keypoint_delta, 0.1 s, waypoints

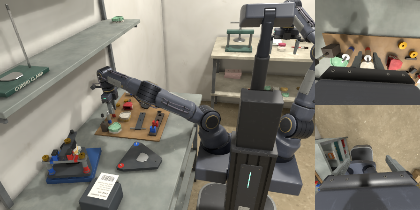R 632 487 1248, 0 100 0, 96 0 -27, 110. L -311 733 1162, 0 100 0, 27 0 96, 32. Base. Camera 799, -4 53 85, 100 7 0

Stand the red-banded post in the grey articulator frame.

R500500500500500500500500500 L500502500501500500501500500 B500500500
